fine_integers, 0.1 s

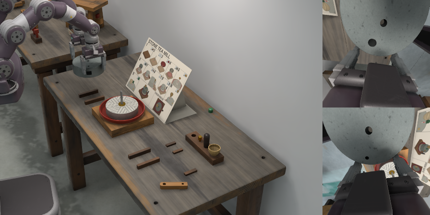R 494 -33 217, -1 1 -100, 98 19 -1, 94. L 464 120 221, 0 -1 -100, -98 -20 0, 94. Base. Camera 189 -2168 1395, 25 80 -55, 96 -29 0
49370,-3297,21679,-19866,-24106,-60,9400,46352,12049,22150,24250,-19813,89,9400,0,0,0

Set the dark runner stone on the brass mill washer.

49741,-2110,23199,-19462,-24181,-656,9400,46212,11024,23518,24213,-19504,621,9400,0,-7,-1
